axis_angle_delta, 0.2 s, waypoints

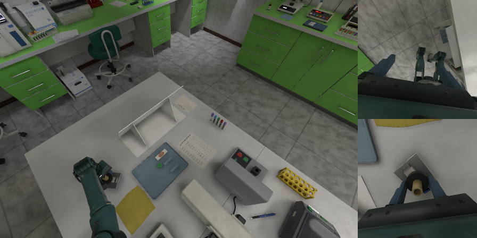R 458 -347 54, 0 0 -100, -77 63 0, 55. L 326 243 313, 0 0 -100, 0 -100 0, 110. Base. Camera 257 -692 860, 55 -6 -84, -10 -99 1

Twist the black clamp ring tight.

right position: 0.0 0.0 -0.1; rotation: -0.01 -0.07 1.00 0.1; gripper: 6.6
left position: 0.0 0.0 0.0
base: 0.0 0.0 0.0
